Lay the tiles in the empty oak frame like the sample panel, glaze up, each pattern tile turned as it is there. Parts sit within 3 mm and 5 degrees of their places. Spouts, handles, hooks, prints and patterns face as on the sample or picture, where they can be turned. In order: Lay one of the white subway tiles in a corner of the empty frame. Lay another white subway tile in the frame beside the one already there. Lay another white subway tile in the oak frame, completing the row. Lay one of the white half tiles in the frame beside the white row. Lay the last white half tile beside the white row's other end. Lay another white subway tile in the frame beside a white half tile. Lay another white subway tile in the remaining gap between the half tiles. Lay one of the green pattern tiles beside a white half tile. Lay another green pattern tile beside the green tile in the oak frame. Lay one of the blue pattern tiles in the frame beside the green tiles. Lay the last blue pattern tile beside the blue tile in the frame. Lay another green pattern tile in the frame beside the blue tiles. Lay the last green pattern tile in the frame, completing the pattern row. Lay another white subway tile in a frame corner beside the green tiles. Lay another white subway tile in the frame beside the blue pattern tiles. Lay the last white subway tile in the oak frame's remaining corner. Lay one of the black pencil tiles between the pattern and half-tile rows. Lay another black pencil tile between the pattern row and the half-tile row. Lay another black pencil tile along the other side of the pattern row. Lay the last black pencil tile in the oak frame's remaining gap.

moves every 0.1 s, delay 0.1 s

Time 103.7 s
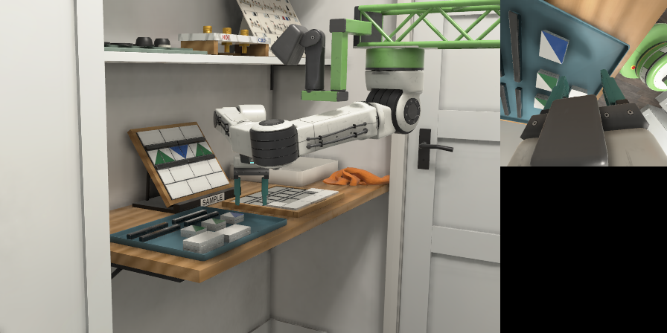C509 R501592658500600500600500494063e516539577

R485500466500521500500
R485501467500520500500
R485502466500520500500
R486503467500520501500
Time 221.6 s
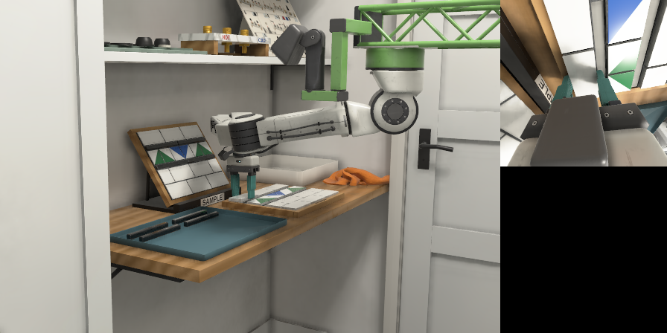C509 R497603732501600498584498447048e500544651

hold
hold
R500500501500500500510
R500500501500500500507
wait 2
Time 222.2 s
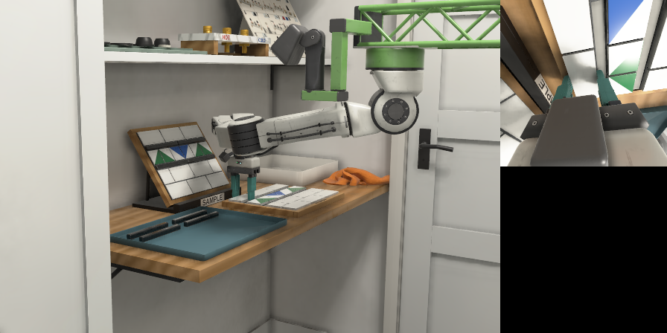C509 R497603732500600499585499447048e500544650

hold
hold
R500499499
R500494499
R499488498500500500473
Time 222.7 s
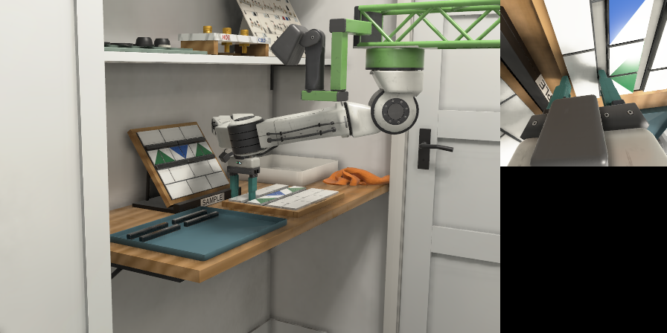C509 R497603732500600499585500447055e500544650

R495481490
R489477479
R483481466e494490466
R479488457500499500500e495493458
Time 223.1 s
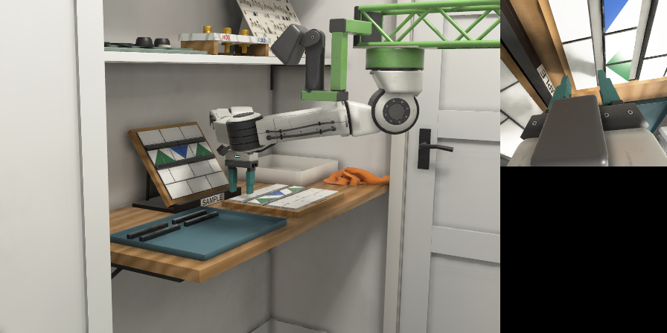C509 R495597728500600500585500447048e499541646

R476495453e497496455
R476498453e500500455
R476499453e502500457
R476499452e504499458
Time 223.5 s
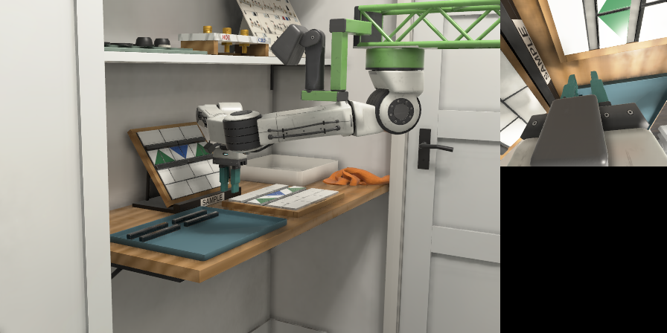C509 R486594710500600500585500447028e498539628

R476500452e506499459
R476500453e507499463
R477502454e508499465
R478503457
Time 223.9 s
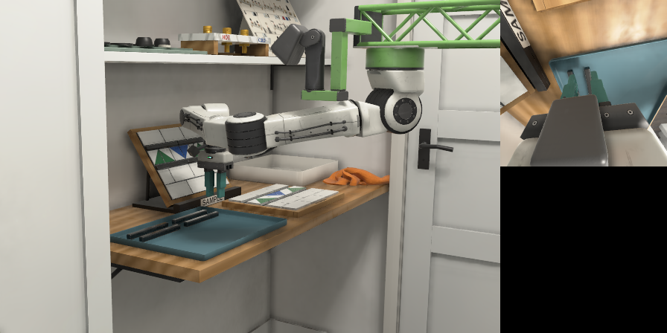C509 R475594690500600500585500447028e500539611

R482504463
R486506472
R492508484
R497508494
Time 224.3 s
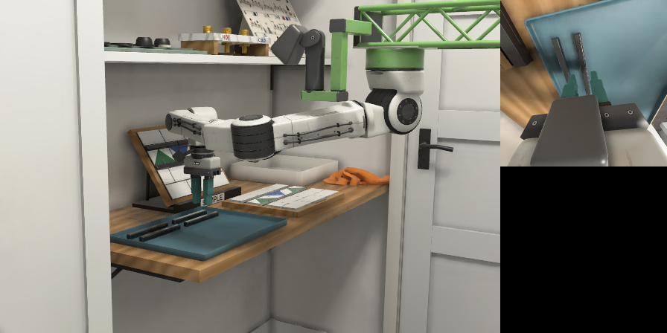C509 R468595675500600500585500447028e503540600

R500505499
hold
hold
hold
R501506502
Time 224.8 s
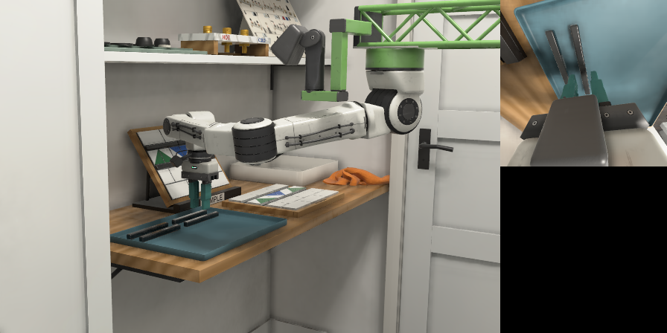C509 R467598673500600500585500447028e504541599

R501512504
R501515503
R501514502
R501510501
